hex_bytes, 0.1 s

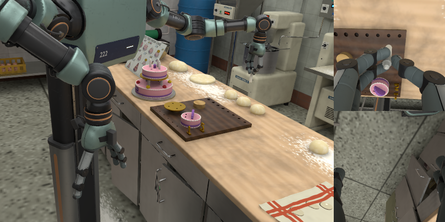R -132 460 620, 0 100 0, 51 0 86, 126, tips 0 -75 146, 12 74 147, -12 74 147. L 452 442 1502, -2 100 5, 44 5 -90, 0, tips 0 10 145, 12 -7 146, -12 -8 147. Base. Camera 727, 2 41 91, 100 -6 0

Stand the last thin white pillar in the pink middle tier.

800800800800800800000800800800800800800800800800800800800800800800FFF8008008008008008008008008008027DF874
